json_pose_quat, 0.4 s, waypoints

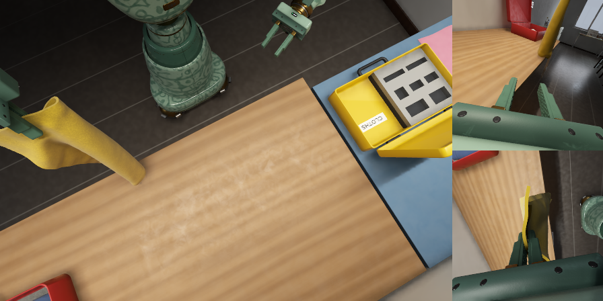R 519 -394 449, 26 -3 -97, -96 4 -26, 5. L 469 182 168, 34 -91 -25, -94 -35 0, 39. Base. Camera 797 -168 874, -17 10 -98, 51 86 -1
{"right": {"position": [0.519, -0.394, 0.449], "rotation": [0.084, -0.684, 0.718, -0.102], "gripper": 0.005}, "left": {"position": [0.469, 0.182, 0.168], "rotation": [0.349, 0.649, -0.451, 0.503], "gripper": 0.039}, "base": [0.000, 0.000, 0.000]}

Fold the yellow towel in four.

{"right": {"position": [0.523, -0.367, 0.439], "rotation": [0.082, -0.650, 0.748, -0.105], "gripper": 0.003}, "left": {"position": [0.468, 0.182, 0.167]}, "base": [-0.001, 0.000, 0.000]}
